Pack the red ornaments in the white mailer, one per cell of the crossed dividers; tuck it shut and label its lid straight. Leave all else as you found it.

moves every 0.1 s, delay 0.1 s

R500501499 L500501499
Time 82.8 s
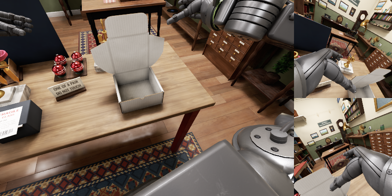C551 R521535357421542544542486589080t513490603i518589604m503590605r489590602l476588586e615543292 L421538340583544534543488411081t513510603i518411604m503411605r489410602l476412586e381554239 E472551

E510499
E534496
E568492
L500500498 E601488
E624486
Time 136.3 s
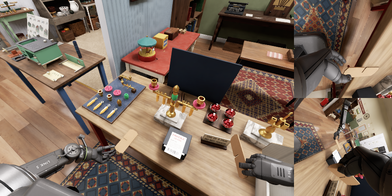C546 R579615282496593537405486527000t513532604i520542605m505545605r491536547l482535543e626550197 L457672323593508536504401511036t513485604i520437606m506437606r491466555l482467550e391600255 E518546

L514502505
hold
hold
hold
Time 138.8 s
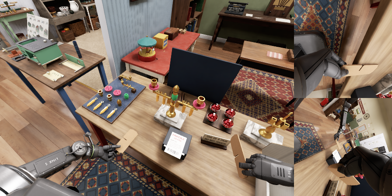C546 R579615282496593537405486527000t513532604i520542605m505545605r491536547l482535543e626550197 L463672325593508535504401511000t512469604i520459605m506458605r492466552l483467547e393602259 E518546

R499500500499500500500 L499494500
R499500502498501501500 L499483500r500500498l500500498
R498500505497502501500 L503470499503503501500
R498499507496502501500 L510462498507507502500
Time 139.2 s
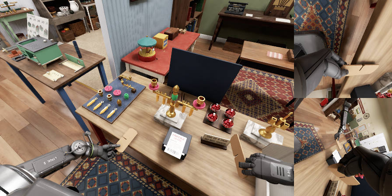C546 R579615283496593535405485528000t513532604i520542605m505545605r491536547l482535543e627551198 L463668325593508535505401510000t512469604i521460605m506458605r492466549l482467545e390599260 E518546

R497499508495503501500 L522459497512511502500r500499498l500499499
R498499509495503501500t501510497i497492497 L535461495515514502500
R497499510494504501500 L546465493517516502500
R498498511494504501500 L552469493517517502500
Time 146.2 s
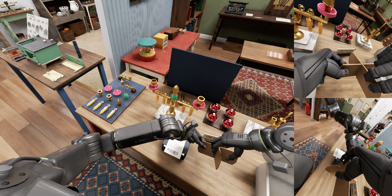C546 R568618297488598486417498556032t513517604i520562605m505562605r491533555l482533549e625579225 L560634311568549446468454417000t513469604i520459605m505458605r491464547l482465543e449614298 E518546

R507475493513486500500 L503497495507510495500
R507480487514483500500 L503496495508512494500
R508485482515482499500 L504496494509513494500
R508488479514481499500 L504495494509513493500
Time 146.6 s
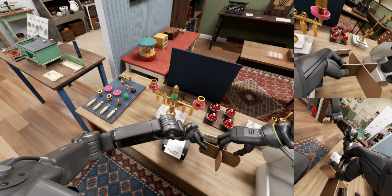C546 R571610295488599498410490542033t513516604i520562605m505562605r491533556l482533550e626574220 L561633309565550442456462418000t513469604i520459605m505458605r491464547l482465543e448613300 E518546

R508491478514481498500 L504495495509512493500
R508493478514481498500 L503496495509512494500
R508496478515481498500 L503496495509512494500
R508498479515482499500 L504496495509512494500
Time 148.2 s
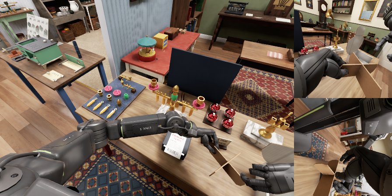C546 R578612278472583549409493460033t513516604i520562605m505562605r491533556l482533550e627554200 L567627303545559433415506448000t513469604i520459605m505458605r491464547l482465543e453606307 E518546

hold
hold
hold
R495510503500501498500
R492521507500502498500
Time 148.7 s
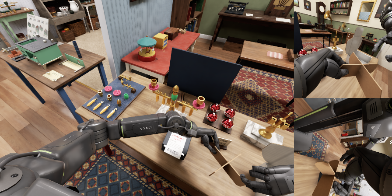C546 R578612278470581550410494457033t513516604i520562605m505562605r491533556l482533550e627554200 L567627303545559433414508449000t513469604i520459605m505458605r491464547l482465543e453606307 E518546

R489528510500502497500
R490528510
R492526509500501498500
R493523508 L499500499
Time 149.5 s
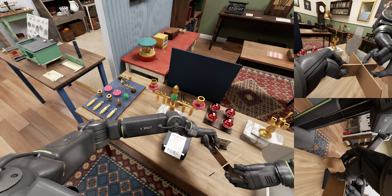C546 R575625283474582550409496459033t513516604i520562605m505562605r491533556l482533550e627567206 L567627303545559433414508449000t513469604i520459605m505458605r491464547l482465543e453606307 E518546

hold
Rt500505500i500495500m500496500
hold
R499501500t500505500i500495500m500496500
Rt500504500i500495500m500496500
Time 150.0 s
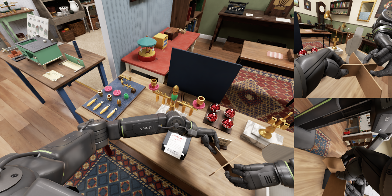C546 R575625283474582550409496459025t513521604i520558605m505559605r491533556l482533550e627567206 L567627303545559433414508449000t513469604i520459605m505458605r491464547l482465543e453606307 E518546

Rt500504500i500495500m500496500
Ri500495500m500496500
Rt500503500i500495500m500496500
Rt500503500i500495500m500496500
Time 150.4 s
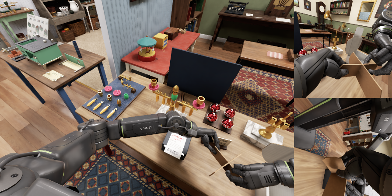C546 R575626283474582550409496459017t513524604i520553605m505554605r491533556l482533550e627567206 L567627303545559433414508449000t513469604i520459605m505458605r491464547l482465543e453606307 E518546

Rt500504500i500495500m500496500
Rt500504500i500494500m500496500
Rt500504500i500494500m500496500
Rt500504500i499494499m500496500
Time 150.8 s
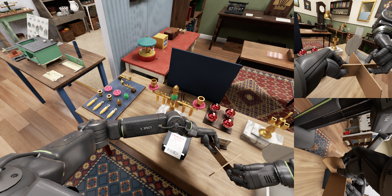C546 R575626283474582550409496459006t513529604i521545606m505549605r491533556l482533550e627567206 L567627303545559433414508449000t513469604i520459605m505458605r491464547l482465543e453606307 E518546

Rt500504500m500496500
Ri500498500m500496500
Rt500499500i500499500m500496500
Rt500504499i499498499m500500499
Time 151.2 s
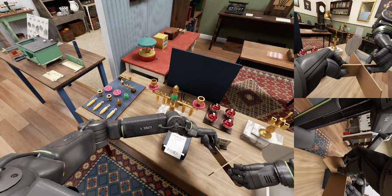C546 R575626283474582550409496459001t513530605i521544606m505545605r491533556l482533550e627567206 L567627303545559433414508449000t513469604i520459605m505458605r491464547l482465543e453606307 E518546

Rt501510496i498495497m500498498r500501498l501500499
Rt501517494i498495498m500496497r500500497l501500498
Rt502517494
Rt502517494i499494497m499495498r500500498l500500498
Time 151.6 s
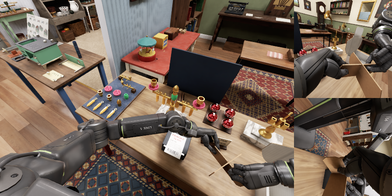C546 R575626283474582550409496459000t512531604i519541605m506543604r491534554l482533548e627567206 L567627303545559433414508449000t513469604i520459605m505458605r491464547l482465543e453606307 E518546

Rr500500498l500500498
Rr500500498
Rr500500498l500500498
hold
Rr500500498l500501498
hold
Rr500501498l500501498 Lt501484494i498508497m499506497
hold
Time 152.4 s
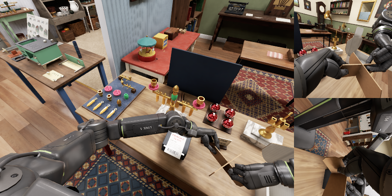C546 R575626283474582550409496459000t513531605i520541605m505543604r492533549l482534544e627567206 L567627303545559433414508449000t513469604i520459605m505458605r491464547l482465543e453606307 E518546

hold
hold
Rr500501499
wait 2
Lt500492497i498504498m500503498
Lt501500500i500499500m500501500
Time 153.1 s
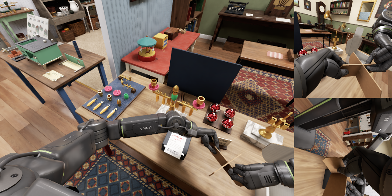C546 R575626283474582550409496459000t513531605i520541605m505543604r492535548l482535543e627567206 L567627303545559433414508449000t512470604i520459605m505458605r491464547l482465543e453606307 E518546

Lt500501500m500499500
Lt500501500i501497501m500498500
Lt500501499i501496501m500497500
Lt500501499i501494501m500496500
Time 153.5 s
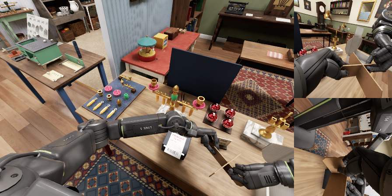C546 R575626283474582550409496459000t513531605i520541605m505543604r492535548l482535543e627567206 L567627303545559433414508449002t512473605i520459605m505457605r491464547l482465543e453606307 E518546

Lt500507499i500484500m500489500r500502502l500501503
Lt500513500i501483501m500486500r500501503
Lt500510500i500486499r500502506l501502505
Lt500505500r500500504
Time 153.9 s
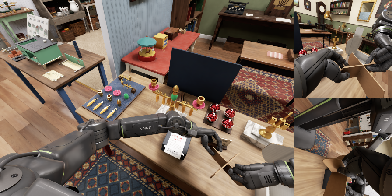C546 R575626283474582550409496459000t512531605i520540605m505543604r492535548l482535543e627567206 L567627303545559433414508449027t512483604i521444606m505443605r491465550l482466546e453606307 E518546

Lt500499500i499498499l500500502
Lt500496501r500500502l500500501
L498500500l500500501
hold
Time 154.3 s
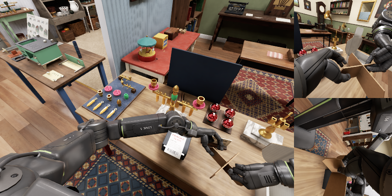C546 R575626283474582550409496459000t512531605i520540605m505543604r492535548l482535543e627567206 L567627303545559433414508449027t512481605i520442605m505441605r491466554l482467548e453606307 E518546

Lr500500501l501500501
Lr500500501l501500501
L498499501
L496497504
L492491510
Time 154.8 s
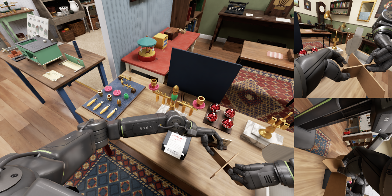C546 R575626283474582550409496459000t512531605i520540605m505543604r492535548l482535543e627567206 L567626303545559433414508449026t512480605i520442605m505441605r491466555l482467550e453606308 E518546

L487485517
L486483519
hold
L494495506
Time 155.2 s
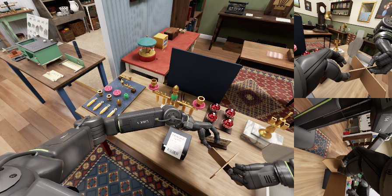C546 R575626283474582550409496459000t512531605i520540605m505543604r492535548l482535543e627567206 L563622309545559433414508449026t512480605i520442605m505441605r491466555l482467550e450603310 E518546

hold
hold
hold
E498500
E484500
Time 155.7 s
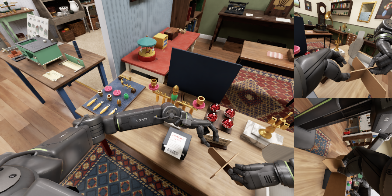C546 R575626283474582550409496459000t512531605i520540605m505543604r492535548l482535543e627567206 L563621309545559433414508449026t512480605i520442605m505441605r491466555l482467550e450603310 E518546

E456499
E421499
E389498
E365498
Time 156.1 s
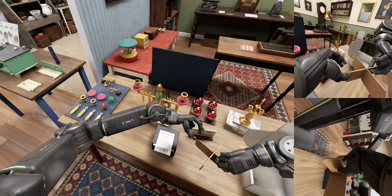C546 R559626300462582542422496437000t512531605i520540605m505543604r492535548l482535543e629567239 L541621322561559447430508429026t512480605i520442605m505441605r491466555l482467550e431603294 E503546

E354498
E356498
E372498
L499500499500500501500 E400499
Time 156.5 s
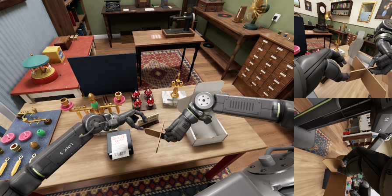C545 R510626320445582514471496404000t512531605i520540605m505543604r492535548l482535543e602567309 L482621329580559490482508402026t512480605i520442605m505441605r491466555l482467550e407603244 E469545

E437499
Rt504517494i497494497m500494497r500501499
hold
hold
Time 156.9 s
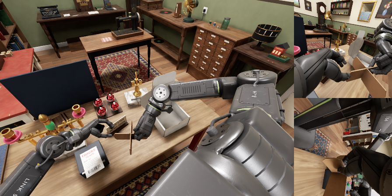C545 R491626320443582501492496400000t512531605i519541605m505543604r492536547l482535543e583568328 L462621322580560507503508400026t512480605i520442605m505441605r491466555l482467550e406603224 E457545

hold
hold
hold
R501503503495503503500i500495498 L497495492
R502505507489506505500 L493490486
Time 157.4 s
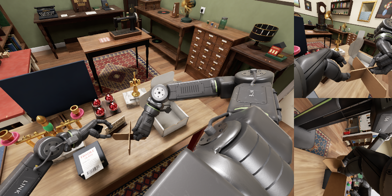C545 R490626320443582501492495400000t512531605i519541605m505543604r492536547l482535543e583568329 L461621322580560507504507400026t512480605i520442605m505441605r491466555l482467550e406603223 E457545

R504507512484510508500 L489486482
R505507515482512508500 L489486482
R507506518482514508500 L492490486
R510505519482516506500
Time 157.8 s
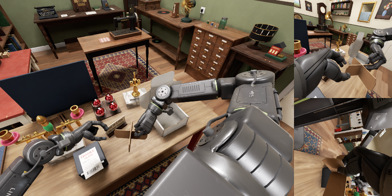C545 R491628324437577493483478404000t513531605i520540605m505543604r492536547l482535543e584568328 L458617317580560508504508400026t512480605i520442605m505441605r491466555l482467550e403602220 E457545

R513502519483518504500
R516500518485519502500
R515499514489516500500
R512499509494512499500e509489494
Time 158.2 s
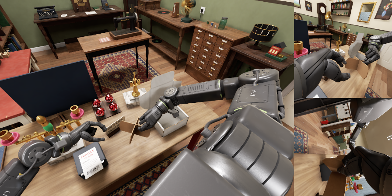C545 R495628330432573492466459415000t513531605i520540605m505543604r492536547l482535543e585566327 L458616316580560507504507400026t512480605i520442605m505441605r491466555l482467550e402601218 E457545

R509499506497509498500e510495492
R508499504498507498500e511497491
R509498504498507498500e511500490
R508498503498507499500e511502489
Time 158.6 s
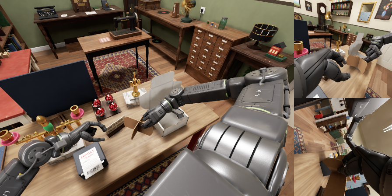C545 R499627333433574496456456421000t513531605i520540605m505543604r492536547l482535543e589564324 L458616316580560507504507400026t512480605i520442605m505441605r491466555l482467550e402601218 E457545

R509498504499507498500e514507484
R515497505500512496500e524518468
R523495508501517493500e531526453
R530494509504521490500e533528443
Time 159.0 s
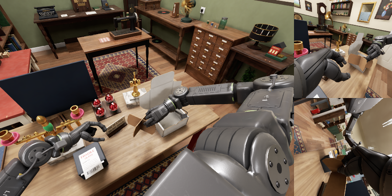C545 R503626335436577503446457428000t513531605i520540605m505543604r492536547l482535543e596568315 L458616316580560507504507400026t512480605i520442605m505441605r491466555l482467550e402601218 E457545

R534494510506522489500e530522441
R535497511509522489500e524518444
R536501512510521489500e518517447 L499501499
R538507517512521490500e512521449
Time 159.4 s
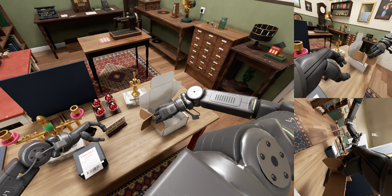C545 R514625340449583524425471441000t513531605i520540605m505543604r492536547l482535543e604575297 L457616316580560507504508400026t512480605i520442605m505441605r491466555l482467550e402601218 E457545

R540512522512520490500e505528452
R543520531511518491500e496536462
R543526538509516493500e487541475
R537528540505512495500e485534492
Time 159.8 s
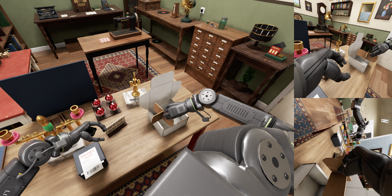C545 R529630350464583543412485455000t513531605i520540605m505543604r492536547l482535543e604586283 L457616316580560508504508400026t512480605i520442605m505441605r491466555l482467550e402601218 E457545

R529525536503508497500e487523504
R518517524e493510509
R509509512
hold
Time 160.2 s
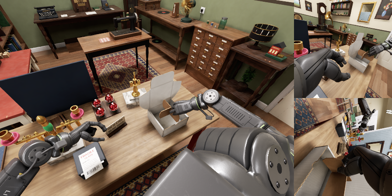C545 R536637359469582547409488461000t513531605i520541605m505543604r492536547l482535543e601592284 L457616316580560507504507400026t512480605i520442605m505441605r491466555l482467550e402601218 E457545

hold
hold
hold
R496507508500499498500
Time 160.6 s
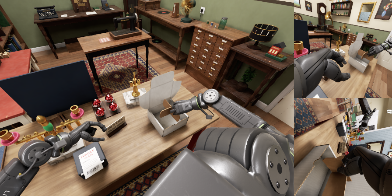C545 R537637360470582548408489461000t513531605i520541605m505543604r492536547l482535543e601592284 L457616316580560508504508400026t512480605i520442605m505441605r491466555l482467550e402601218 E457545

R493514516501498497500
R493525516501498497500
R496535510
R498541503
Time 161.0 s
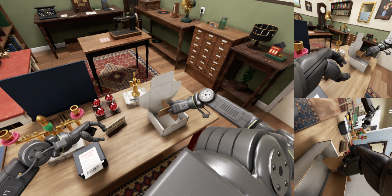C545 R535643365471583548409491460000t513531605i520541605m505543604r492536547l482535543e599594290 L457616316580560507504507400026t512480605i520442605m505441605r491466555l482467550e402601218 E457545

R500542499
R500537498e490512503
R500530499e492509503
R500523499
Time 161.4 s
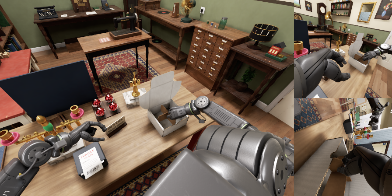C545 R535656365471583548409491459000t513531605i520541605m505543604r492536547l482535543e595599291 L457616316580560508504508400026t512480605i520442605m505441605r491466555l482467550e402601218 E457545

R500518499
R500512498
hold
hold
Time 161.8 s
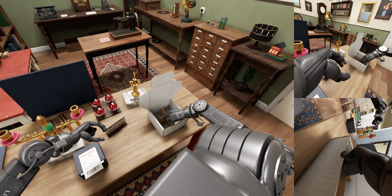C545 R535661365471583548409491459000t513531605i520541605m505543604r492536547l482535543e593601291 L457616316580560507504508400026t512480605i520442605m505441605r491466555l482467550e402601218 E457545

R500501499
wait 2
R501500499t501509497i499497499m500497498
Rt500499500i500501500m500499500
Rm500501500
Rt500499500i500502501m500502500
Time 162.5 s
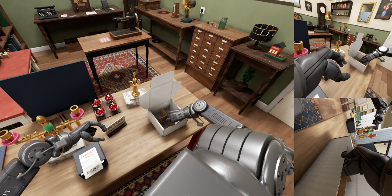C545 R535661365471583548409492460000t512529605i520541605m505543604r492536547l482535543e593601291 L457616316580560507504507400026t512480605i520442605m505441605r491466555l482467550e402601218 E457545

Rt500499500i501505502m500503500
Rt501498500i501505501m500503500
Rt500493499i500512500m500509500r500499503l500500502
Rt500495500i500511500m500508501l500499503
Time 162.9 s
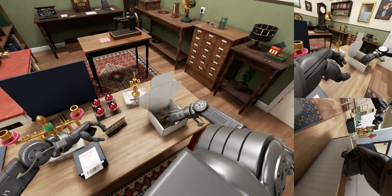C545 R535661365471583548409492460005t512528605i521544606m505546604r492536547l482535543e593601291 L457616316580560507504508400026t512480605i520442605m505441605r491466555l482467550e402601218 E457545

Rt500497500i500510500r500499506l501498505
Ri500504500r500499504
Rm500501500r500500503l500500503
Rm500501500r500500502l500500502
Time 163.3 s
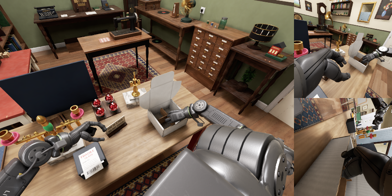C545 R535661365471583548409492460019t513523605i520555606m505554605r492534553l482533548e593601291 L457616316580560507504508400026t512480605i520442605m505441605r491466555l482467550e402601218 E457545

R501493497
R502481495
R503466492r500500501l500500501
R504455491
